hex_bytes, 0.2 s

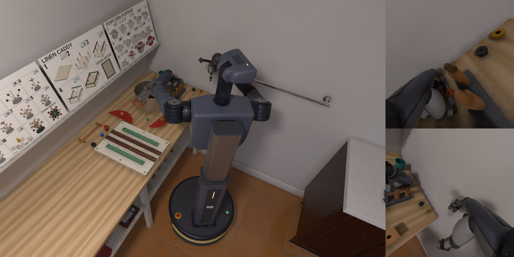R 190 997 1389, 0 100 0, 0 0 100, 82, tips 15 -2 124, 24 95 125, 6 96 126, -10 40 66, -21 39 60. L -49 1245 1529, 0 100 0, -46 0 -89, 10, tips 17 -29 106, 18 -65 106, 6 -43 67, -10 -40 60, -21 -40 54. Base. Camera 2090, 5 75 66, 100 -7 0

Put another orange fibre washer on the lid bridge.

800800800800800800245800800800800800800800800800800800800800800800800800800800800800EF28077F18018088128028007F97F38017FA7F28007F57F3800800800
